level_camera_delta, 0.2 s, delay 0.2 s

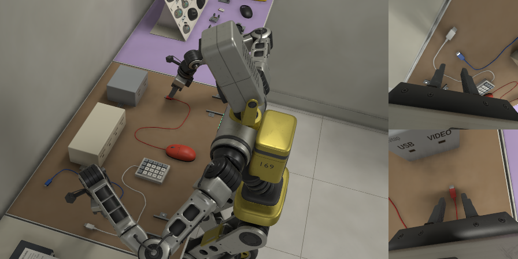R 7 1364 1548, -34 93 11, 29 0 96, 38. L -194 1312 904, 12 98 18, -13 -16 98, 38. Base. Camera 1410, 5 72 70, 100 -7 0

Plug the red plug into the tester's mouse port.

R500499500500500500500 L472527485488543553500 B500500500
